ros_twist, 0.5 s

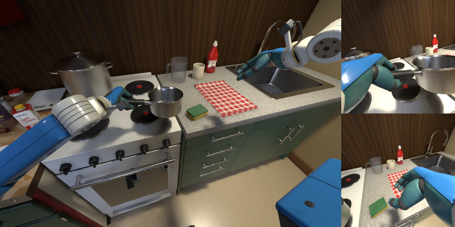R 527 -358 245, 34 58 -74, 82 -57 -7, 33, tips 15 23 124, 21 70 125, 4 71 125. L 559 29 146, 32 -55 -77, -94 -9 -32, 0, tips 14 -42 122, 20 -49 124, 5 -48 123. Base. Head -12 41. Camera 136 -19 456, 74 -16 -66, -21 -98 0

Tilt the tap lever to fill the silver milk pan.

right_twist: {linear: {x: 0.000, y: 0.000, z: 0.000}, angular: {x: 0.00, y: 0.00, z: 0.00}}
right_gripper: {position: 0.033}
right_thumb: {thumb_x: 0.000, thumb_y: 0.000, thumb_z: 0.000}
right_index: {index_x: 0.000, index_y: 0.000, index_z: 0.000}
right_middle: {middle_x: 0.000, middle_y: 0.000, middle_z: 0.000}
left_twist: {linear: {x: -0.007, y: -0.013, z: 0.006}, angular: {x: -0.01, y: 0.00, z: -0.05}}
left_gripper: {position: 0.000}
left_thumb: {thumb_x: 0.000, thumb_y: 0.000, thumb_z: 0.000}
left_index: {index_x: 0.000, index_y: 0.000, index_z: 0.000}
left_middle: {middle_x: 0.000, middle_y: 0.000, middle_z: 0.000}
cmd_vel: {linear: {x: 0.000, y: 0.000}, angular: {z: 0.000}}
head: {pan: 0.00, tilt: 0.00}
